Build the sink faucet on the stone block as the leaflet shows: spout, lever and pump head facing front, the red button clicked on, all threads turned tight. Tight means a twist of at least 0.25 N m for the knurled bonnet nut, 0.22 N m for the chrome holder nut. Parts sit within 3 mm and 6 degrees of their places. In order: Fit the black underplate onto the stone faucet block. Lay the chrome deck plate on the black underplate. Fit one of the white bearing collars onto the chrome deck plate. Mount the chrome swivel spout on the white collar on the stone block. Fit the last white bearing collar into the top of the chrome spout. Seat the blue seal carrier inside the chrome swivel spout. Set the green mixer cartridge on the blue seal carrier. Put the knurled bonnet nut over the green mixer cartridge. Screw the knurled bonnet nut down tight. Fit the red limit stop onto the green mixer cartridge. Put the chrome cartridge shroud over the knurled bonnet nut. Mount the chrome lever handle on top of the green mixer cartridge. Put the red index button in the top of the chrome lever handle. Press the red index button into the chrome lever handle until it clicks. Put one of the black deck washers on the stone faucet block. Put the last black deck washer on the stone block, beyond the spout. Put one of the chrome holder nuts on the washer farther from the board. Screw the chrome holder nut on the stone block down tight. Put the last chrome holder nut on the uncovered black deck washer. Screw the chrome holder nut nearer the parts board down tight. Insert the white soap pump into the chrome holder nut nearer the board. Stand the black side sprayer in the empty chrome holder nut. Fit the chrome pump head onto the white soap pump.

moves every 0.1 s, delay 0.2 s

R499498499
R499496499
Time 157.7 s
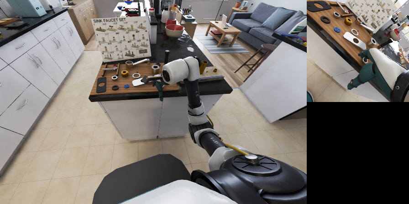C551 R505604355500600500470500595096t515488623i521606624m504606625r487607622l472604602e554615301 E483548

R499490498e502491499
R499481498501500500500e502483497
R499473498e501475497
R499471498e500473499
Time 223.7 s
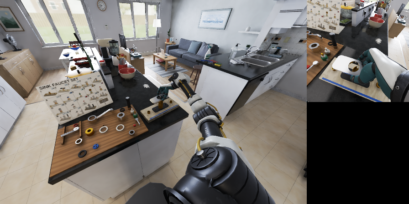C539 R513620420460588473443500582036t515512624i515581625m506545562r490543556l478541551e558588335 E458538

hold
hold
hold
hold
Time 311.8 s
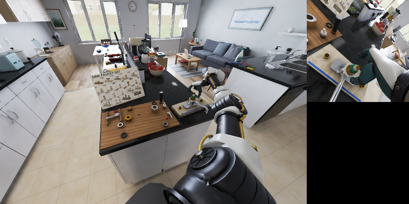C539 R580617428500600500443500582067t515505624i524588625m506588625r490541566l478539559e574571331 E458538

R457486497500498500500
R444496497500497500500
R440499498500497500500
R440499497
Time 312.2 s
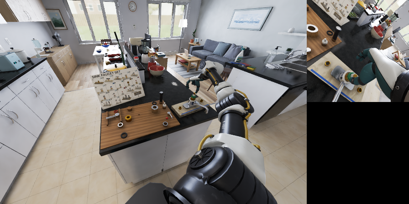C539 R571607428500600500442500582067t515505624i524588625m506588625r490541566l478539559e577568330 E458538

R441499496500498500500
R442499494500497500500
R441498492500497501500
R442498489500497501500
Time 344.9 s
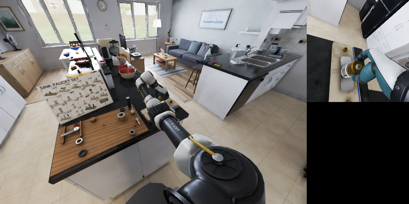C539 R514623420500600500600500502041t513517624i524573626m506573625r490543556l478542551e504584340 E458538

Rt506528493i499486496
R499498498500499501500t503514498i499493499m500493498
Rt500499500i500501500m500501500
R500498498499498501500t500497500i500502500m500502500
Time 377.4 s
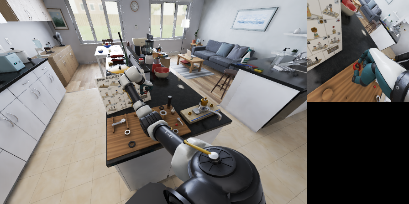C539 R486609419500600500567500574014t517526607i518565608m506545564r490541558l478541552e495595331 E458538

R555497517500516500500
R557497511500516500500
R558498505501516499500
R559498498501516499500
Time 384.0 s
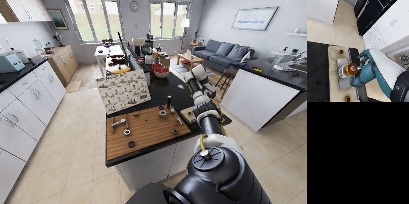C539 R597613411500600500597500477066t517500624i519598626m505565617r490541566l479539560e558582337 E458538

hold
hold
R488493499500494500500t500505501i500492501m500494500
R475487500500488500500t500512501i500485501m500487500
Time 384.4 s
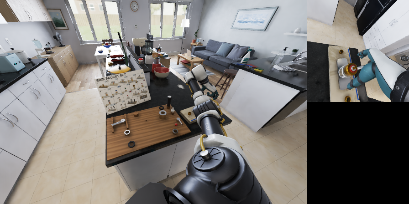C539 R597613411500600500597500477096t515488623i523606624m506606625r490541566l479539560e558582337 E458538

R462481501500481500500t500514501m500487500
R454478502500476500500t500506500i501496500m500495500
R449476504500473500500t500501500i500499500m500499500
R447475505500472500500t500502500m500498500
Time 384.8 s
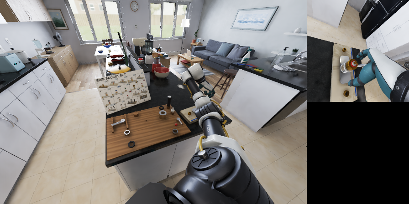C539 R588609412500600500600500492080t515498624i523592625m506595625r490541566l479539560e561584335 E458538

R447476505500473501500i500499500
R447479503499472501500t500502500
R448489498499472500500
R449501493500472500500
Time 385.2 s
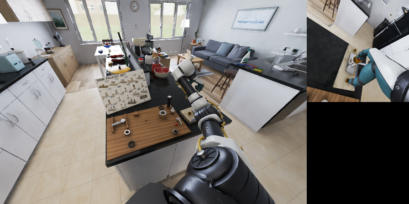C539 R565599414500600500594500534074t515502624i523592625m506592625r490541566l479539560e557588335 E458538

R454517487500474501500
R458529482500475501500
R462535480500477501500
R463537480500478501500
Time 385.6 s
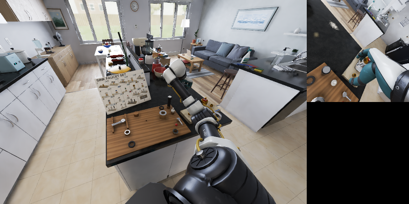C539 R547601412501600500577499564074t515502624i524592625m506591625r490541566l479539560e558593332 E458538

R462538481500479501500
R462539481500479501500
R462538482500479501500
R465535483500480500500
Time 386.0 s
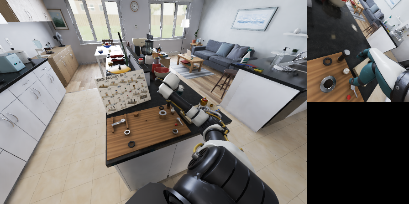C539 R532616405501600501553499585074t515502624i524592625m506591625r490541566l479539560e565599324 E458538

R473527486500484500500
R481520489500489500500
R489510494500494501500
hold
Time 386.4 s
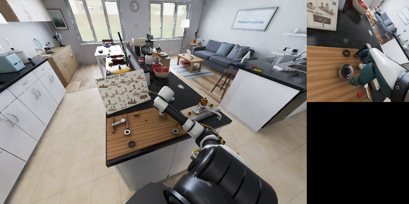C539 R519630398501600501528499596074t515502624i524592625m506591625r490541566l479539560e562610317 E458538

hold
hold
hold
hold
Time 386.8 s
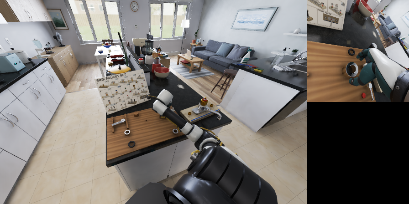C539 R516633397500600500523500597074t515502624i524592625m506591625r490541566l479539560e561612315 E458538

R499498501
hold
hold
hold
R500508499500500499500
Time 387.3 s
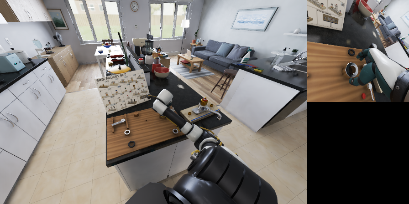C539 R516633397500600500523500597074t515502624i524592625m506591625r490541566l479539560e560612315 E458538

R500517499
R499522498
R499520499500499500500
R499516499
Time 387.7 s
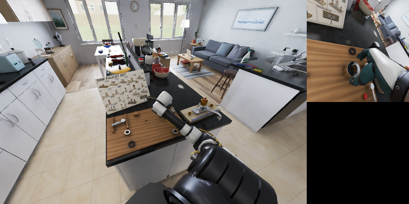C539 R516638398501600500523500597074t515502624i524592625m506591625r490541566l479539560e559614314 E458538

R500511499500500500500
R500505499
hold
hold
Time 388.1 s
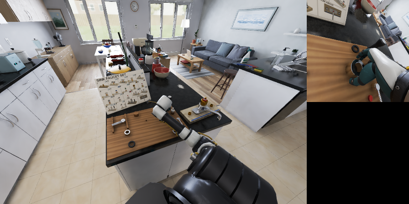C539 R516644397500600500523500597074t515502624i524592625m506591625r490541566l479539560e558617311 E458538

R499498499t500506500i500495500m500495500
hold
Ri500495500m500495500
Rt500505500i500495500m500495500
Rt500505500i500495500m500495500
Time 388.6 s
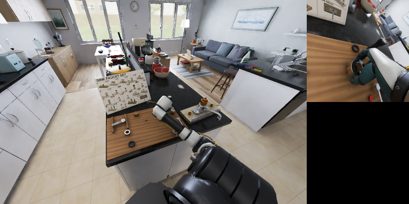C539 R516644397500600500523500597065t515507624i524587625m506587625r490541566l479539560e558617311 E458538

Rt500505500i500495500m500495500
Rt500504500i500495500m500495500
Rt500504500i500495500m500495500
Rt500499500i500499500m500495500
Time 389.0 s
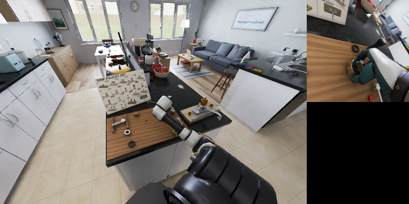C539 R516644397500600500523500597054t515512624i524582625m506581625r490541566l479539560e558617311 E458538

Rt500503500i500499500m500499500
Rt500513499i500495500m500496499r500500498l500500498
Rt501522497i499491499m500493498r500500497
Rt501523496i499489498m500491497l501500497
Rt502522496i499487498m500488497r500500497
Rr500500497l501501497
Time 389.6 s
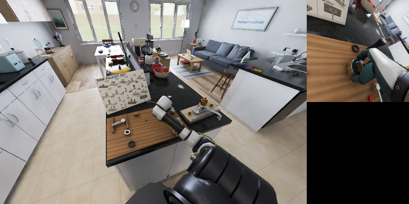C539 R516644397500600500523500597050t515514624i524580626m506579625r490541564l479539558e558617311 E458538

hold
Rt501522496r500500497l500500498
Rl500500498
R500492500500501500500r500501497l500500498
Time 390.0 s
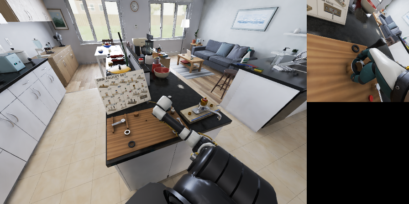C539 R516644397500600500523500597049t515514624i524579625m506578625r490540561l479540555e558617311 E458538

R503480501500502500500
R511467506500507500500r500501498l500501498
R523460511500514500500
R532458516500519500500t502523496r500501498
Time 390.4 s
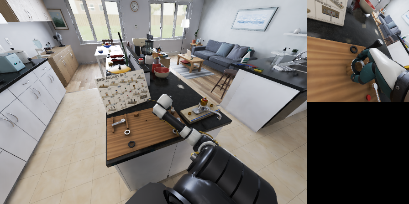C539 R517640398500600500525500597049t515514624i524579625m506578625r490541558l479540553e559616312 E458538

R536457517500521499500
R536456518500522499500
R536455517500522500500
R536456517500522500500
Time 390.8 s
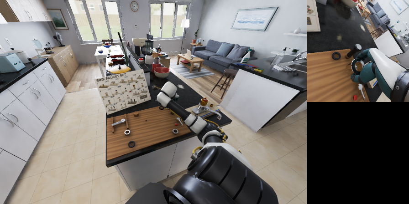C539 R530624404500600500549500587049t515514624i524579625m506578625r490542556l478541551e564604321 E458538

R537456517500522499500
R539462516500523499500
R543469515500525499500
R549481509500528499500
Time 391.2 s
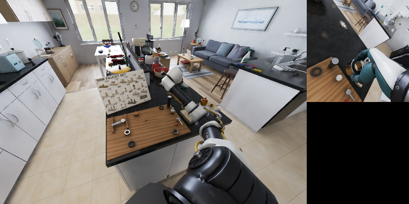C539 R546606412500600500574500567049t515514624i524579625m506578625r490542556l478541551e561595329 E458538

R553493501500530499500
R557501495500530499500
R558504492500530499500
R558503491501530499500
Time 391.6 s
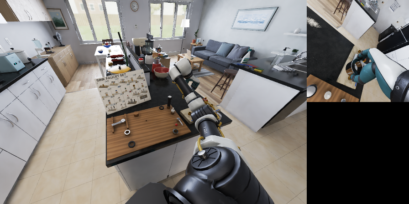C539 R566600415500600499594501533049t515514624i524579625m506578625r490542556l478541551e557588335 E458538

R556503491501530499500
R547503492500526499500
R535503493500520499500
R520501495500512499500
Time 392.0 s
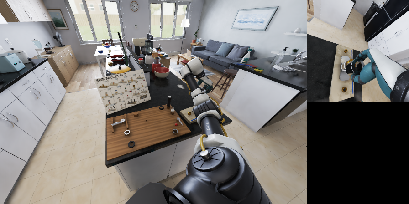C539 R589602413499600500600501492049t515514624i524579625m506578625r490542556l478541551e558582337 E458538

R508500497
hold
hold
hold
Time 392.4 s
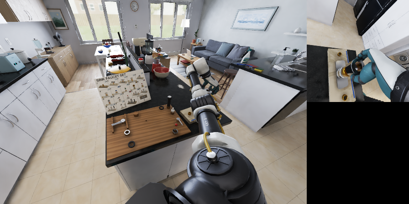C539 R597603412499600499597500477049t515514624i524579625m506578625r490542556l478541551e553576341 E458538

R499498497
hold
R499498495
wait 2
R499498496
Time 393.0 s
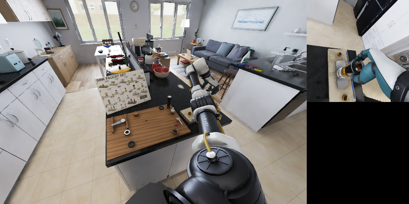C539 R597604412500600499597500477049t515514624i524579625m506578625r490542556l478541551e553576341 E458538

hold
hold
R498508497
R498518497
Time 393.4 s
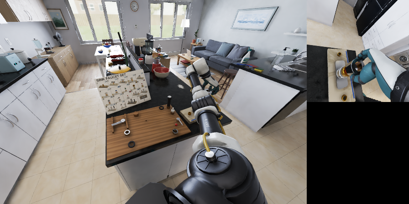C539 R597603411500600499597500477049t515514624i524579625m506578625r490542556l478541551e554577340 E458538

R498520497
R499516497501500500500
R499511497
R500508497
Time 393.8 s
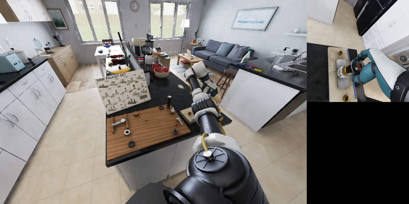C539 R597609411500600499597500477049t515514624i524579625m506578625r490542556l478541551e555580339 E458538

R499504497
hold
hold
R499507497
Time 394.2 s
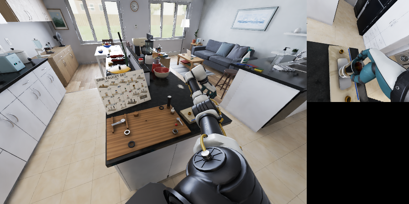C539 R597614411500600500597500477049t515514624i524579625m506578625r490542556l478541551e556582338 E458538

R499515497
R499518497
R499513498
R499509498
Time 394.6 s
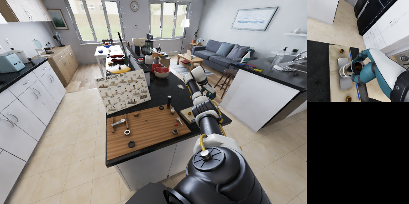C539 R597617411500600500597500477049t515514624i524579625m506578625r490542556l478541551e556583338 E458538

R499507498t504523496i498488498m500489498r500501499l500501499
R499504498
hold
R498499498
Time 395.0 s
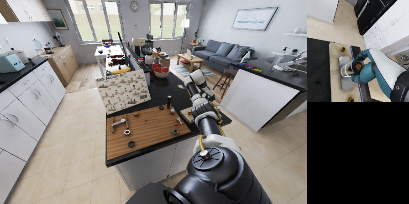C539 R597622411500600500597500477049t515514624i524579625m506578625r490542556l478541551e556585337 E458538

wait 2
Rt502518497i499490499m500491498
Rt501507500i500496500m500497500
Rt500499500i500501500m500501500
Rt500497500i500503500m500503500
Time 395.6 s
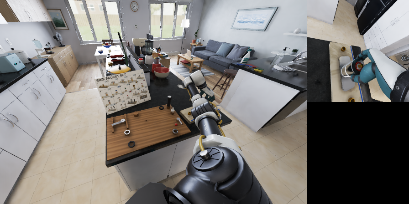C539 R597623411500600500597500477049t516514624i523579625m506578625r490543555l478542550e556585337 E458538

Rt500495500i500505500m500505500
Rt500491500i500509500m500509500r500499502l500499501
Rt500493500i500506500r500498506l501498505
Rt500497500m500504500r500499505l501497505
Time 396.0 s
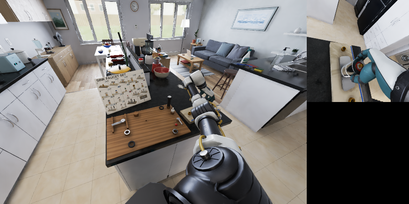C539 R597623411500600500597500477056t515511624i524582625m506582625r490543555l478542550e556585337 E458538

Rr500499507l501498506
Rl500500503
Rr500499504l500500503
hold
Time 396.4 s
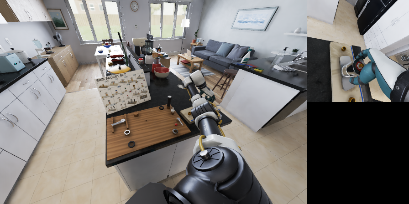C539 R597623411500600500597500477068t515505625i524588625m506589625r490541561l479539556e556585337 E458538

hold
R499486497t500499500r500500501l500500501
R499473497
R498463497
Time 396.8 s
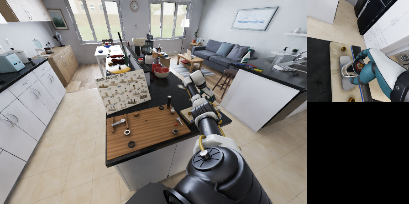C539 R597623411500600500597500477068t515505625i524588625m506589625r490540565l478539559e556585337 E458538

R494463497500498500500
R477473499499492500500
R458485502498485499500
R444495504498480499500
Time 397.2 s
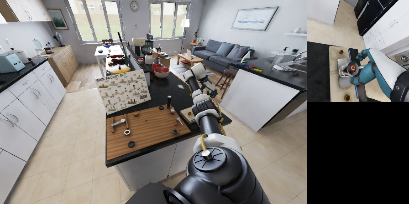C539 R595609412500600500598500479069t515505625i524588625m506589625r490540566l478539559e556581338 E458538

R441497505498478499500
R440499506498478500500
R442499506498479500500
R441499506498478500500
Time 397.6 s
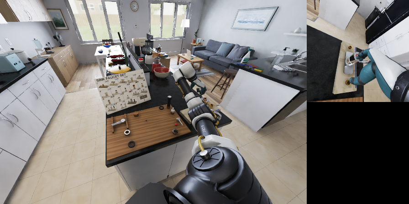C539 R574607414502600497600498507069t515505625i524588625m506589625r490540566l478539559e553587337 E458538

R441499506497478500500
R442498506498478500500
R442498506498478500500
R442499505498478500500
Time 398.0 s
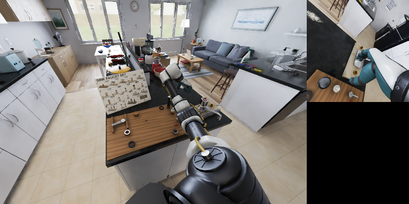C539 R550607417504600495593499537069t515505625i524588625m506589625r490540566l478539559e540593338 E458538

R442499503498479500500
R442498500498478499500
R442499497499477499500
R443502490499478499500
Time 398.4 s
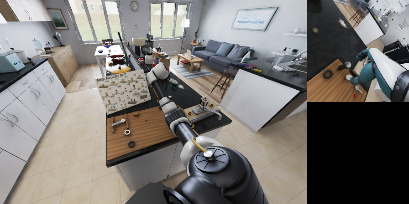C539 R526608419506600493577500564069t515505625i524588625m506589625r490540566l478539559e525596337 E458538

R444507483499478499500
R447512478499478499500
R449515475500479498500
R450518473500480498500
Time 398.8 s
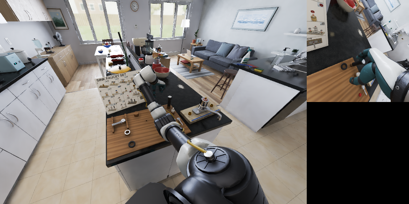C539 R504610415511599494554500584069t515505625i524588625m506589625r490540566l478539559e512600333 E458538

R451519473500480498500
R451520473499479499500
R452519473499479499500
R452519473500480498500
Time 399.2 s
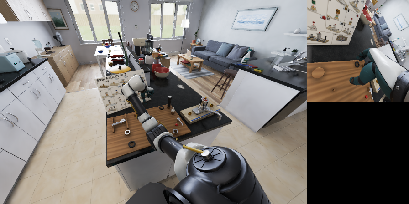C539 R483618405515599497527498596069t515505625i524588625m506589625r490540566l478539559e503610323 E458538

R452519473500480498500
R452519473500480498500
R452519473500480499500
R453519473499481499500
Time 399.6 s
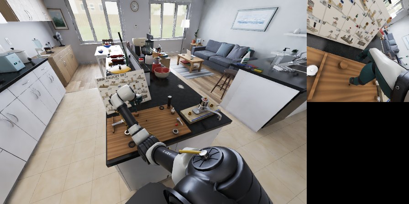C539 R464626395518598502498499600069t515505625i524588625m506589625r490540566l478539559e493616311 E458538

R456518475499482499500
R464514479500485499500
R474510485500489499500
R486505491500494500500
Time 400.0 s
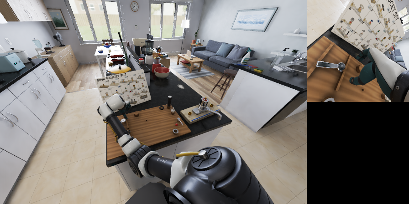C539 R446634386519598506472500596069t515505625i524588625m506589625r490540566l478539559e485618300 E458538

hold
hold
hold
hold
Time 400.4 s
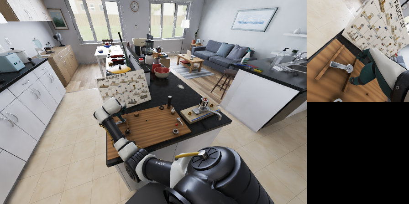C539 R441637383519598507465500594069t515505625i524588625m506589625r490540566l478539559e482618296 E458538

hold
R500498500
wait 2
R500498499
hold
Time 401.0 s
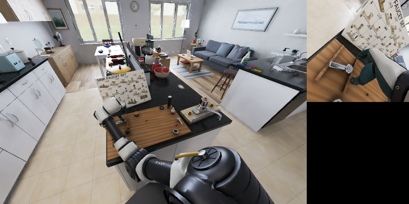C539 R441636383519598507465500594069t515505625i524588625m506589625r490540566l478539559e483618297 E458538

hold
R500508499t500504500i500495500m500495500
R500517499501499499500
R501522498t500504500i500495500m500495500
R501520498t500504500i500496500m500495500
